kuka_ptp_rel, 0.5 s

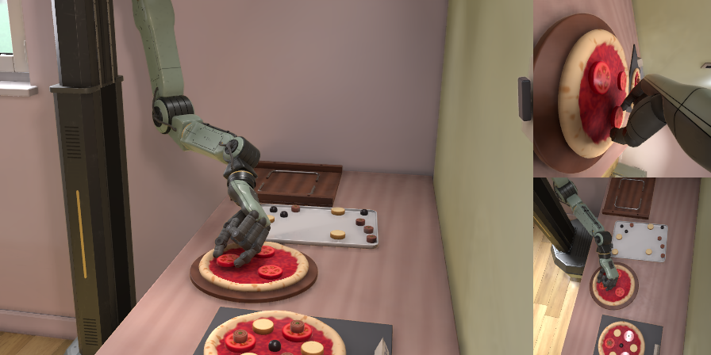R joints 44 11 78 -40 -46 -9, 420 -513 845, -41 -59 -70, 82 -57 0, 28, tips 19 23 148, 20 87 150, 8 52 85, -13 49 75. Torso joints 737. Camera 703 -1716 1404, -16 94 -30, 99 17 0

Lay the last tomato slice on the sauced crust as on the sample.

PTP_REL {A1 -0.08, A2 0.11, A3 -1.29, A4 -0.82, A5 0.85, A6 1.16}
GRIP(25.2)
